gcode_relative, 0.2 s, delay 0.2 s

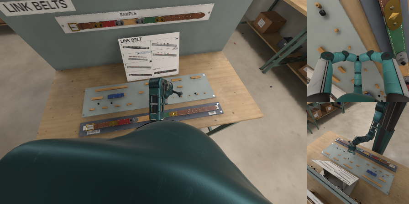R 481 80 46, 1 0 -100, -85 52 -1, 7, tips 0 -12 136, 10 6 136, -10 6 136. Base. Head 19 62. Camera 91 21 743, 44 15 -89, 33 -95 0

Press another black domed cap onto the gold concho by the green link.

G91 G1 X-26.6 Y-22.9 Z-1.5 A0.0 B0.0 C0.0 S0.0
